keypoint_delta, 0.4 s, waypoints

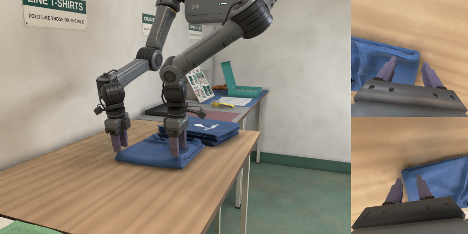R -204 361 1142, 7 98 19, 35 -20 92, 37. L 12 350 1082, 5 99 12, -36 13 -93, 66. Base. Camera 423, 0 21 98, 100 0 0

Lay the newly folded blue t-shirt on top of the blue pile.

R498531502500500500500500500 L502540500499500501499500501
